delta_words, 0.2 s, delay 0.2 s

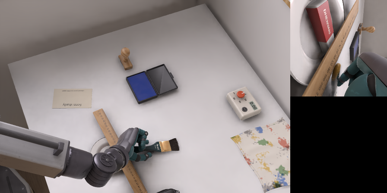R 44 1080 501, 77 63 11, -19 6 98, 11, tips 15 26 122, 15 70 123, 6 33 83, -9 31 77, -18 32 69. Camera 1103, 3 84 54, 100 -4 0

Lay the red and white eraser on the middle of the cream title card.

R up 12 open 1t500500500i500500500m500503503r500500500l500500501
